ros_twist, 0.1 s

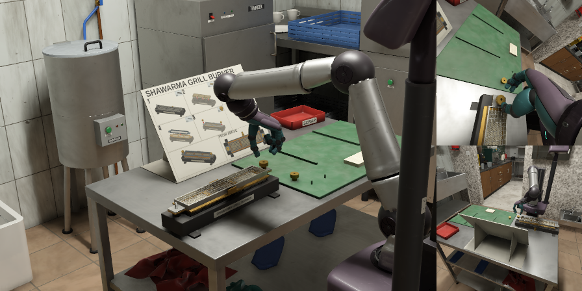R 537 -3 120, 0 0 -100, -24 -97 0, 34, tips 14 23 124, 24 71 126, 7 71 125, -10 40 66, -21 40 59. Base. Camera -659 1035 751, 75 -55 -36, -60 -80 -5

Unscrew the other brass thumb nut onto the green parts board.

twist: {linear: {x: -0.002, y: 0.004, z: -0.011}, angular: {x: -0.05, y: -0.08, z: -0.08}}
gripper: {position: 0.034}
thumb: {thumb_x: 0.000, thumb_y: 0.000, thumb_z: 0.000}
index: {index_x: 0.000, index_y: 0.000, index_z: 0.000}
middle: {middle_x: 0.000, middle_y: 0.000, middle_z: 0.000}
ring: {ring_x: 0.000, ring_y: 0.000, ring_z: 0.000}
little: {little_x: 0.000, little_y: 0.000, little_z: 0.000}
cmd_vel: {linear: {x: 0.000, y: 0.000}, angular: {z: 0.00}}
